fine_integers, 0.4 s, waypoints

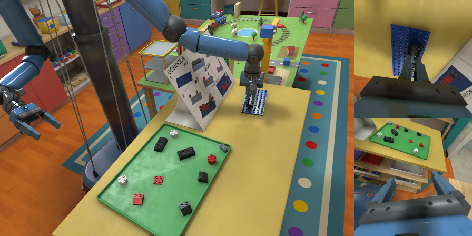R 417 -38 159, 33 78 -53, 92 -15 35, 94. L 134 755 53, -15 5 -99, -31 -95 0, 13. Base. Camera 1035 551 709, -76 -12 -64, -6 99 -12
41747,-3811,15942,-17275,-17766,-12790,9400,13404,75511,5282,-30655,4919,2503,1300,0,0,0

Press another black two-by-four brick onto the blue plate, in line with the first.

41758,-3810,15919,-17275,-17766,-12789,9400,13383,75517,4729,-30667,4924,2517,1299,-5,0,0
